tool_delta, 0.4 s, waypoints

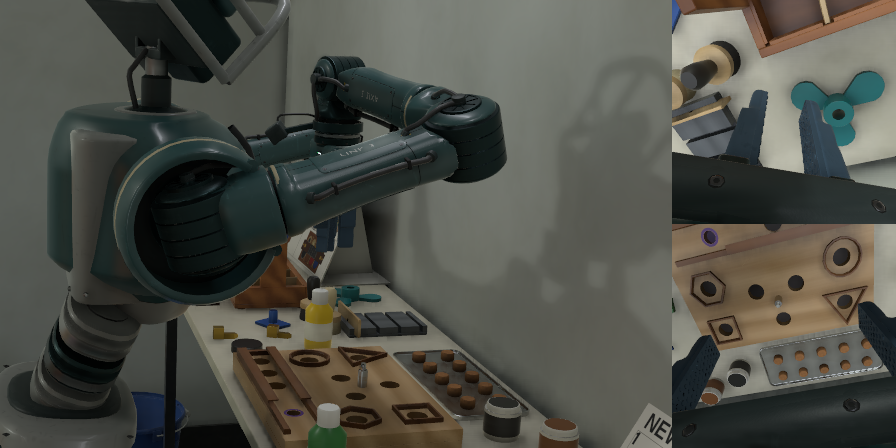R 11 316 1460, 0 100 0, -29 0 96, 110. L 3 457 1964, -5 99 -14, 34 15 93, 27. Base. Camera 574, 1 21 98, 100 -5 0

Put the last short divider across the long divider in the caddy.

R501500500 L451456517512511556500 B500500500
